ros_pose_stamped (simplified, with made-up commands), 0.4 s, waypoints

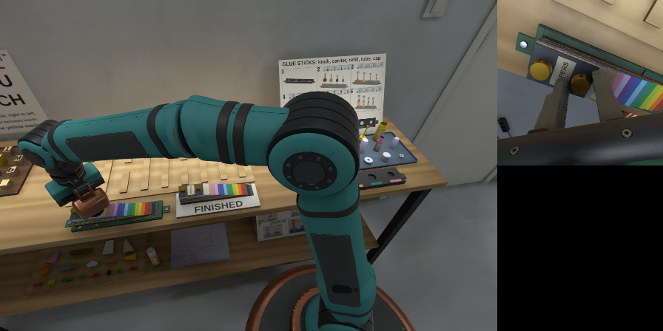R 441 624 842, 0 0 -100, 51 -86 0, 29. Camera -89 344 1448, 67 -21 -71, -27 -96 2
pose: {position: {x: 0.4411, y: 0.6242, z: 0.8420}, orientation: {x: -0.964, y: -0.267, z: 0.000, w: 0.000}}
gripper: {position: 0.0290}

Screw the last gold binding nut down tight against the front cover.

pose: {position: {x: 0.4413, y: 0.6243, z: 0.8423}, orientation: {x: -0.928, y: -0.372, z: 0.001, w: 0.000}}
gripper: {position: 0.0159}
